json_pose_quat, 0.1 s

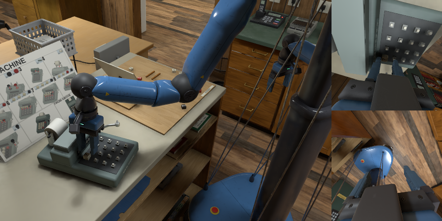R 210 -214 876, 0 0 -100, 0 -100 0, 94. L 138 710 943, -9 11 -99, -73 -69 -1, 34. Base. Camera -570 818 1636, 69 -38 -62, -46 -89 3
{"right": {"position": [0.210, -0.214, 0.876], "rotation": [0.001, 1.000, 0.001, 0.000], "gripper": 0.094}, "left": {"position": [0.138, 0.710, 0.943], "rotation": [0.034, -0.916, 0.395, 0.063], "gripper": 0.034}, "base": [0.000, 0.000, 0.000]}

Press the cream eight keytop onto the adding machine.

{"right": {"position": [0.209, -0.214, 0.875]}, "left": {"position": [0.159, 0.682, 0.975], "rotation": [0.063, -0.916, 0.393, 0.050], "gripper": 0.036}}
